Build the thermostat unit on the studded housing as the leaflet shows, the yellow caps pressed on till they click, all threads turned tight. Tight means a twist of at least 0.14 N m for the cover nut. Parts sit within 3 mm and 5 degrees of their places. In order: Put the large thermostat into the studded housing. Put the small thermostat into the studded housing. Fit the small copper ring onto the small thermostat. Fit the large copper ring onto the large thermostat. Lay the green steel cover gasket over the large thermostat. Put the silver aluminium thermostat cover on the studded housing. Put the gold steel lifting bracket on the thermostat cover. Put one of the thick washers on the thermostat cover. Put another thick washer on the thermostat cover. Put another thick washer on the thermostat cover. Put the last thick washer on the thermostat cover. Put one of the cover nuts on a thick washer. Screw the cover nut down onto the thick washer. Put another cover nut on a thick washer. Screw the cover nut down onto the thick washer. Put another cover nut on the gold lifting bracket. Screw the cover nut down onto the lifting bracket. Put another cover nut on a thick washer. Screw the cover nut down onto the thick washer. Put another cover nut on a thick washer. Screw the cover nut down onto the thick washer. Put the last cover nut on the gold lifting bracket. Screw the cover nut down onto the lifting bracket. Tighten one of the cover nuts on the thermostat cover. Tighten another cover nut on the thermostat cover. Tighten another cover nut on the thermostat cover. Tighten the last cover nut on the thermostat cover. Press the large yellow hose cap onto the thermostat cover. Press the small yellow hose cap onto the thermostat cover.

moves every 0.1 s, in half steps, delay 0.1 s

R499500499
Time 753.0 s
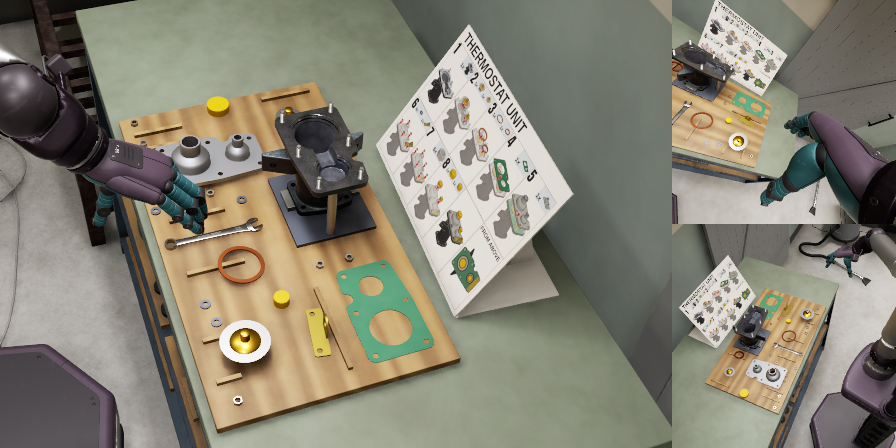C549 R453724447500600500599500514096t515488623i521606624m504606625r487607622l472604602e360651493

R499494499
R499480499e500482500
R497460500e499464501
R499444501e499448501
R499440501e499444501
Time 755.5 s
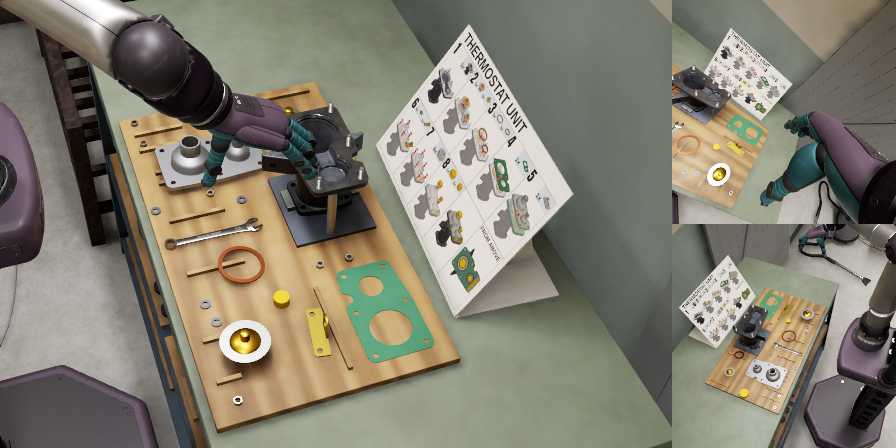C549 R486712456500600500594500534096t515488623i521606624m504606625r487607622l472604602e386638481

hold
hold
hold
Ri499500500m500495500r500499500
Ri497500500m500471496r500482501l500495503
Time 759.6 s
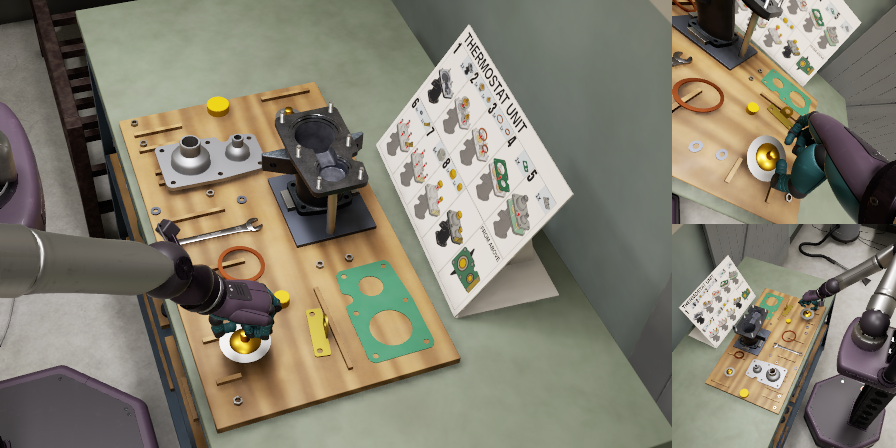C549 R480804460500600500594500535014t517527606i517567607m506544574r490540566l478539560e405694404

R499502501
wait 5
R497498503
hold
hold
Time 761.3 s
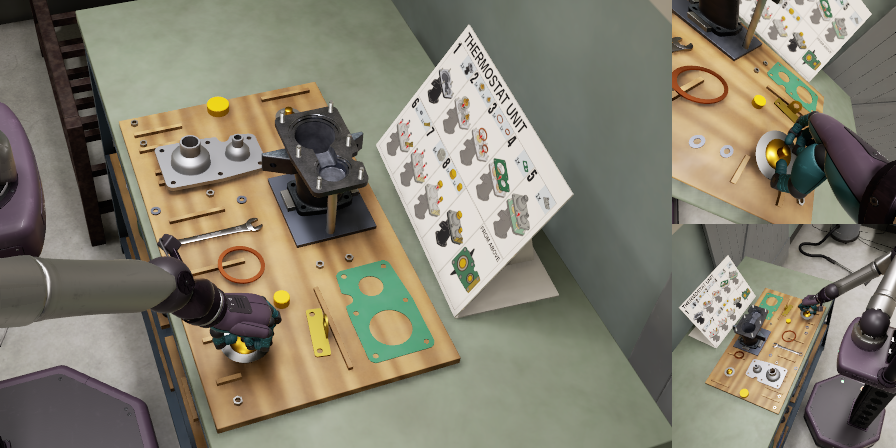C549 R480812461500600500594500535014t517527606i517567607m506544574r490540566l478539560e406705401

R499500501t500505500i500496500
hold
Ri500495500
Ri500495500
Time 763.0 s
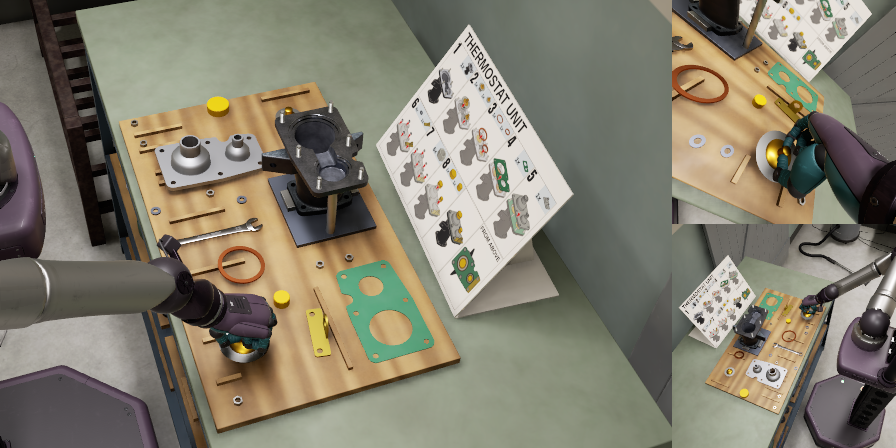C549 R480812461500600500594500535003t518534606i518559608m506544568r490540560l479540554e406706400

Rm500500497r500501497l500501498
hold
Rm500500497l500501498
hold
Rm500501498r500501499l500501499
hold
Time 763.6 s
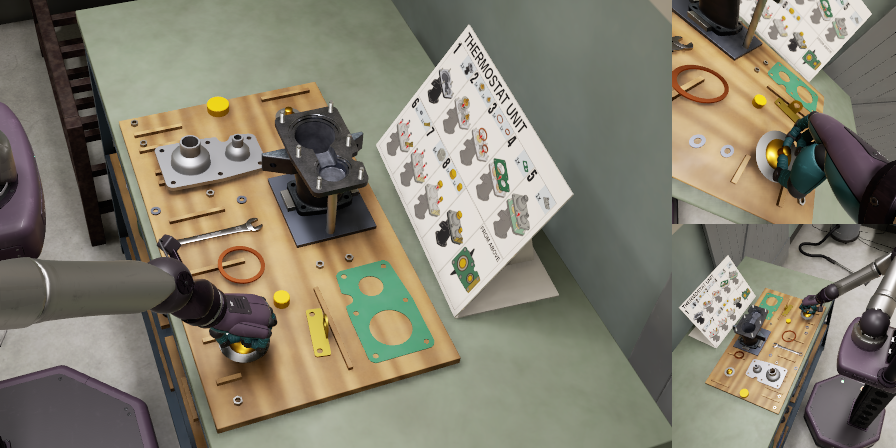C549 R480812461500600500594500535003t518534606i518559608m506545563r490542557l478542551e406706400

hold
R502478504r499501499
R502456510e503452514
R506422522503500500500e506416528
R508402535504500501500e511390546
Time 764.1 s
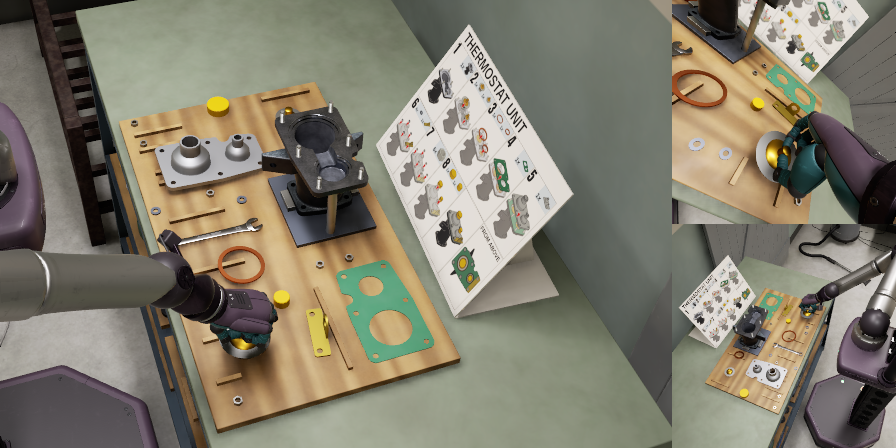C549 R481808461500600500594500535003t518534606i518559608m506545562r490542556l478542551e406703401

R511394544509500503500
R511398546511500505500
R510406545513500507500e524352608
R511416541513500507500e537342653
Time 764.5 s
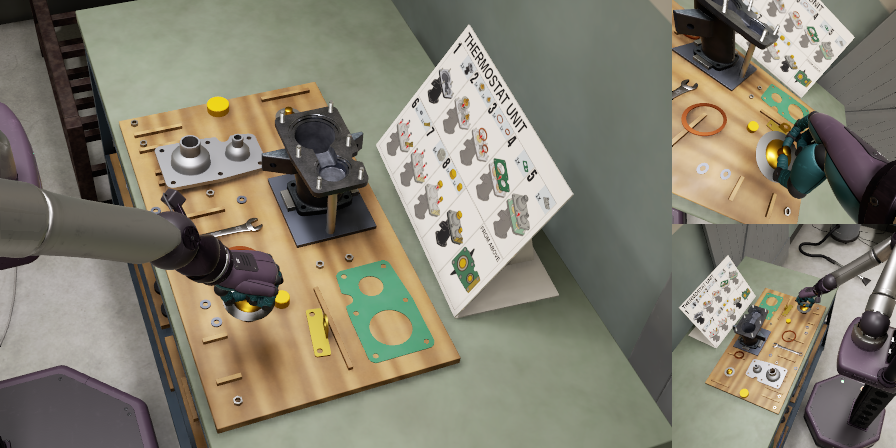C549 R483790469497600505594500535003t518534606i518559608m506545562r490542556l478542551e410676415

R512424536513500504500e542346686
R515428531513502501500e535368690
R511430529513502504500e515406659
R506432528514500505500e498436622
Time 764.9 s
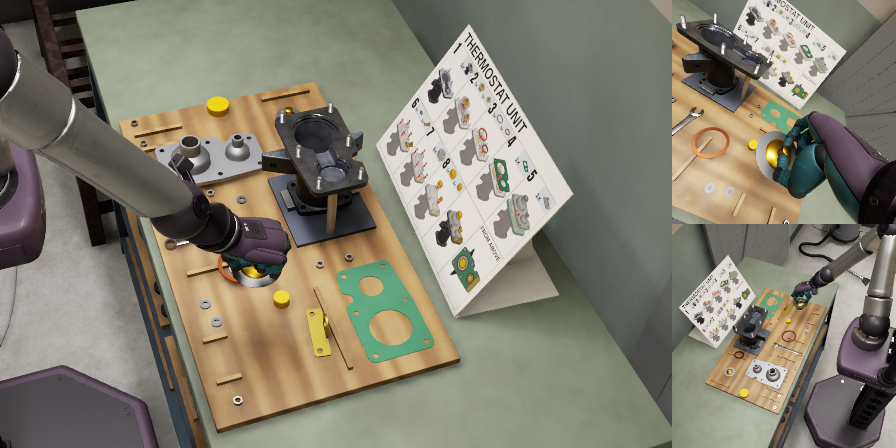C549 R485780474496599512594500535003t518534606i518559608m506545562r490542556l478542551e415658437

R507430531513500507500
R513410553516500507500
R522392581514500505500
R533398619509500503500
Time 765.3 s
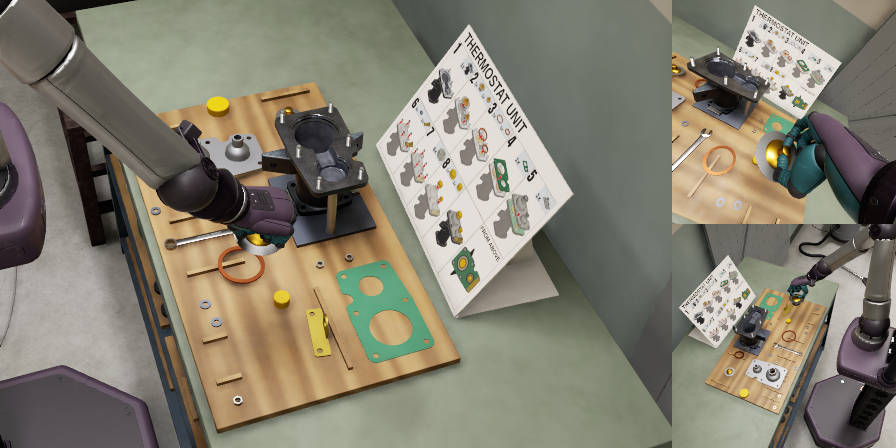C549 R487767481493598520594500535003t518534606i518559608m506545562r490542556l478542551e413648456

R538424643500500500500
R541458649491500497500
R538484643484500496500
R536502633480500492500
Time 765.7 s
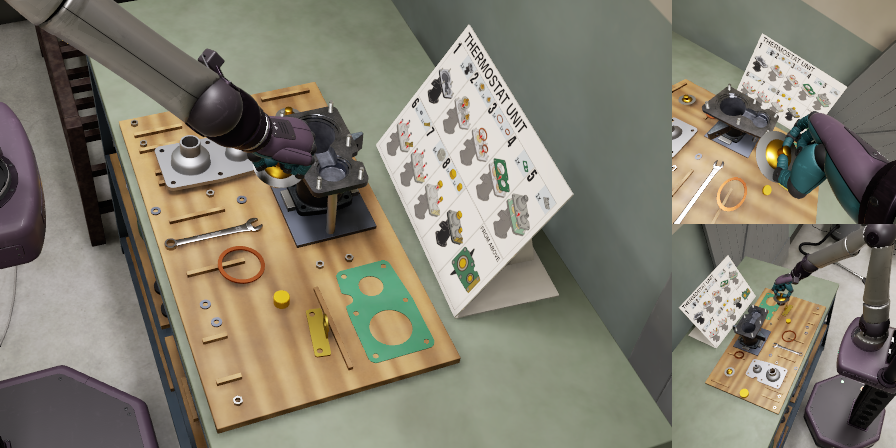C549 R493755504493598519594500535003t518534606i518559608m506545562r490542556l478542551e410643471

R533514625480500492500
R530520619481500491500e531516607
R530530619481502491500e531524622
R532544626484500491500e532536641
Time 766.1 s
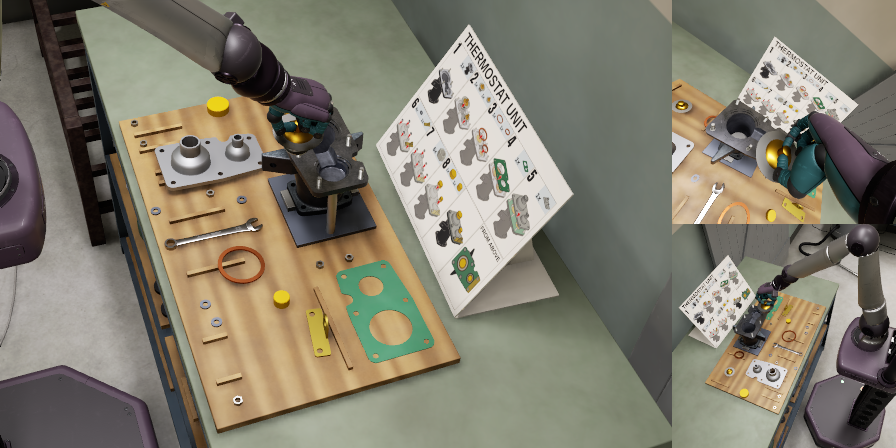C549 R500758524496600507594501535003t518534606i518559608m506545562r490542556l478542551e416645486

R532558626487500493500e535550646
R526570607e539556622
R518566574e536550584
R508544538e525532543
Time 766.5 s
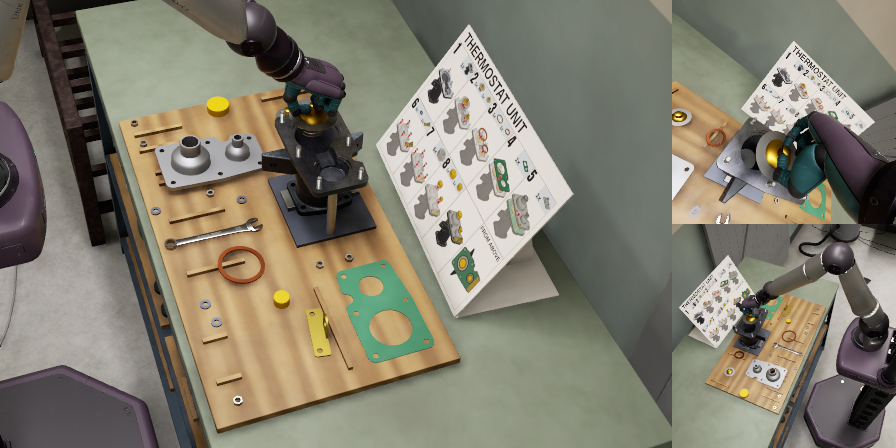C549 R505769544499600500594501535003t518534606i518559608m506545562r490542556l478542551e423654511

Re513514518
Rt500508496i502490494r500501500
hold
hold
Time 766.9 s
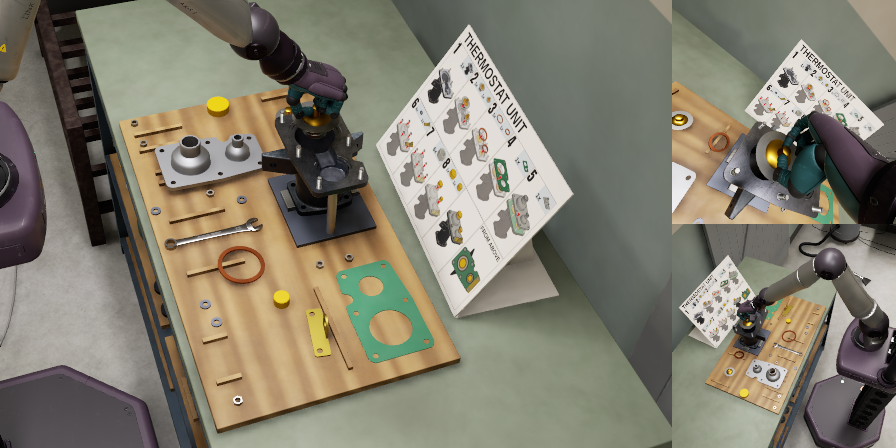C549 R506772546500600500594500535003t518534606i518558608m506545562r490543556l478542551e425655514

hold
hold
R498498496
R500496494
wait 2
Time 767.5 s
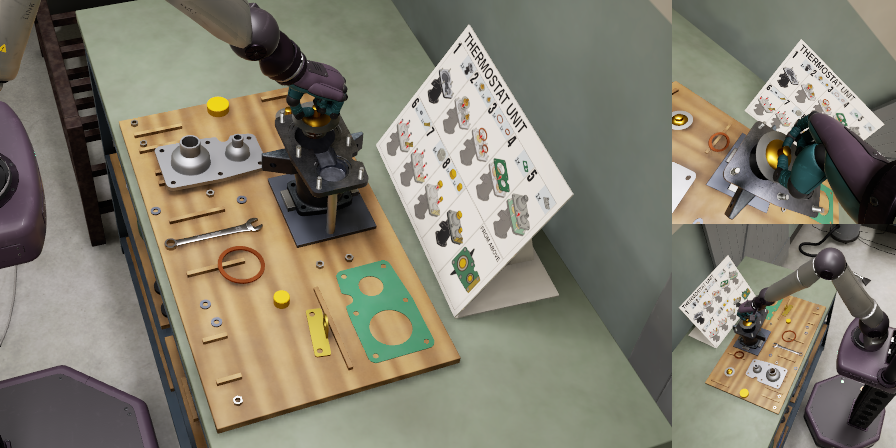C549 R506772546500600500594500535003t517534606i518558608m506545562r490543556l478542551e425655513

R498498496
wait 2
R499508499
R497516500
R497526500499500499500
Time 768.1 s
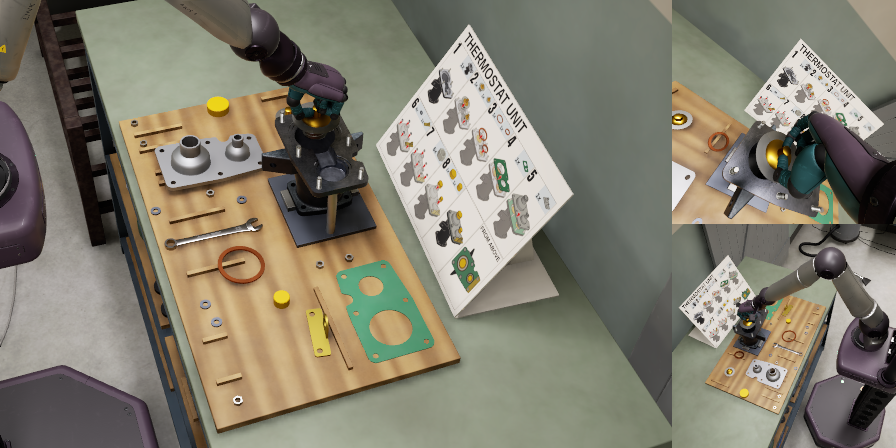C549 R506772546500600500594500535003t517534606i518558608m506545562r490543556l478542551e425655513

R499530499
R499532499
R497532497
R498528496
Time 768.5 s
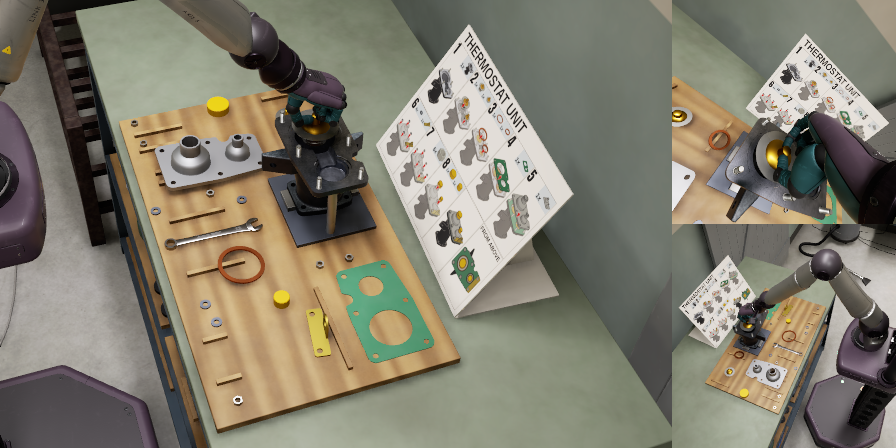C549 R506778546500600499594500535003t517534606i518558608m506545562r490543556l478542551e429658514

R498522496t500506497i502493496
R500514497t500502499i501497499
Rt500499500i500501500
Rt500496501i499503500
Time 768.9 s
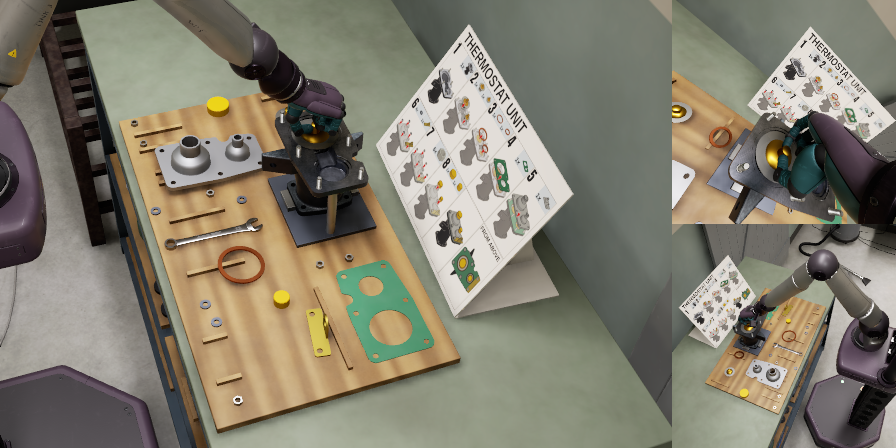C549 R506782546500600500594500535003t517534606i519559608m506545562r490543556l478542551e431660514

Rt500494501i499505500
Rt500492500i499509499m500499505r500498503l501498502
Rt500496499i499506499m500499506r500497504l500499503
Rt500499499m500501507r500499505l501498506
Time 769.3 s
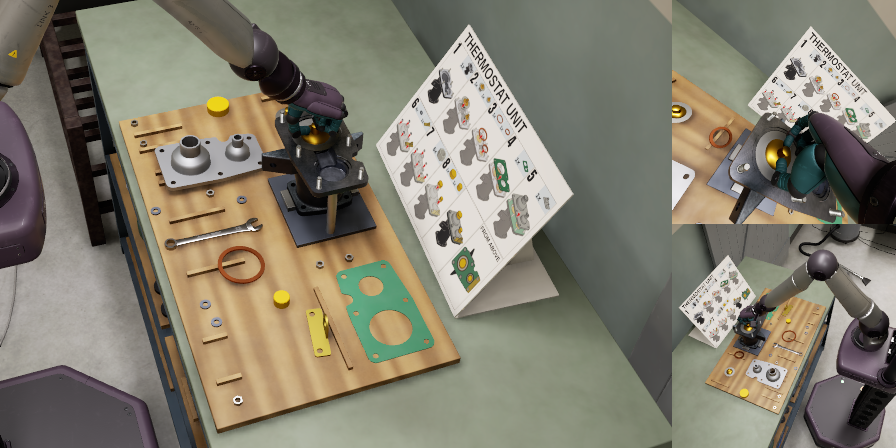C549 R506782546500600500594500535014t517526607i518566608m506544565r490542557l478541552e431660514

Rm500500506r500499503
Rt500501500m500500505r500500502l500500503
Rm500499504r500500502l500500502
Rr500500502l500500502
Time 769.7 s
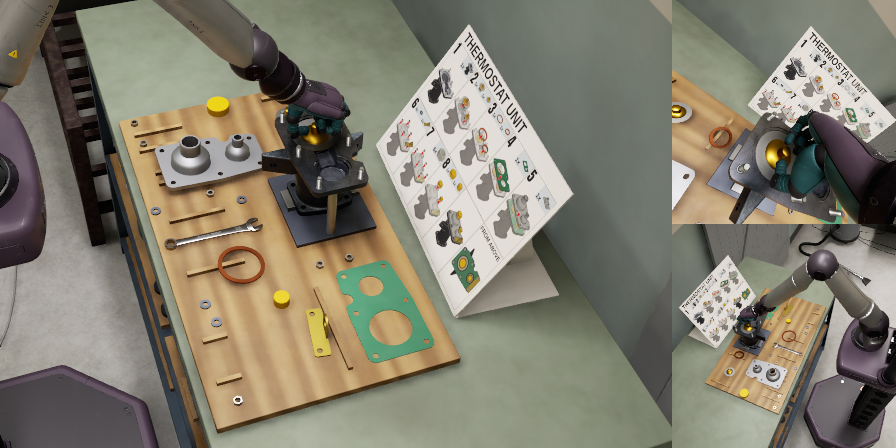C549 R506782546500600500594500535015t517526606i517567607m506544572r490540562l479540557e431660514

Rr500500502l501499502
Rr500500502
Rr500500502
Rr500500502
hold
R497482503
R495452511
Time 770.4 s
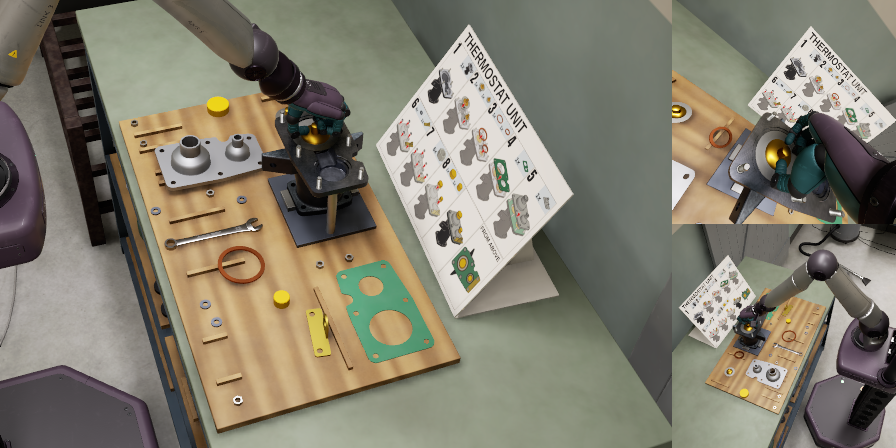C549 R506782546500600500594500535014t517527606i517567607m506543574r490540566l479539560e431660514

R487438543
R474452588
R463492627
R459538646500500500500
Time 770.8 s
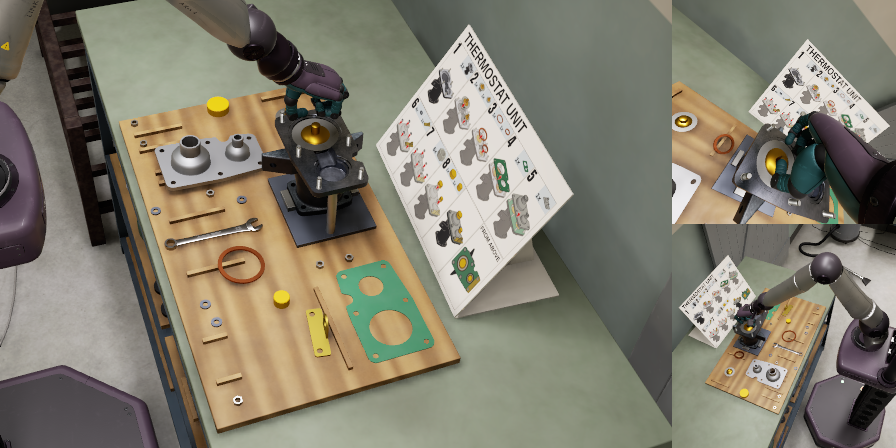C549 R504774555500600500594500535014t517527606i517567607m506543574r490540566l479539560e420659525

R462576640
R466604627
R469620611
R472626600
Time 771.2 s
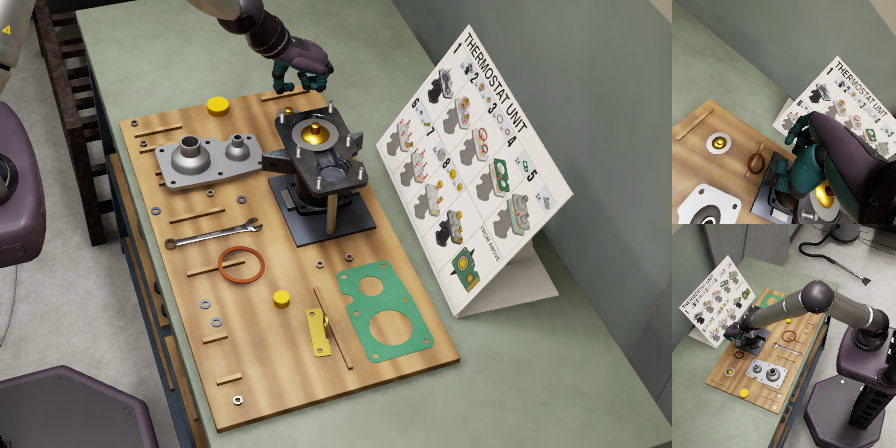C549 R499784576500600500594500535014t517527606i517567607m506543574r490540566l479539560e416669541

R474618586
R478604570
R484578549
R491544524
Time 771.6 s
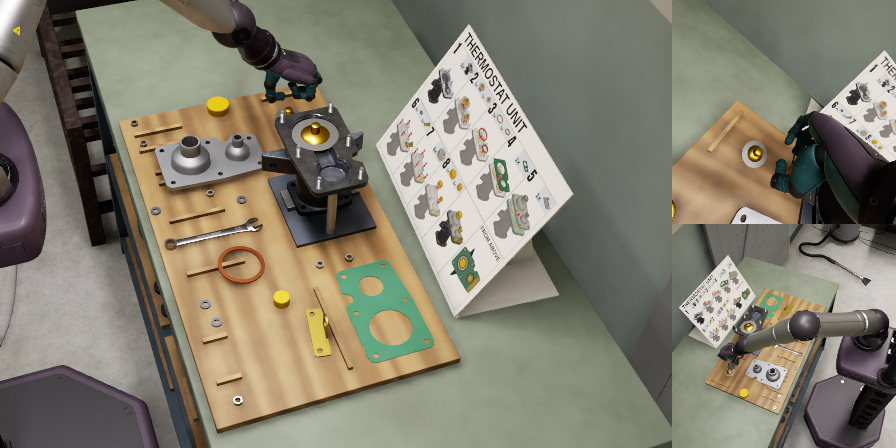C549 R494804591500600499594500535014t517527606i517567607m506543574r490540566l479539560e413688555

R496518507
hold
hold
hold
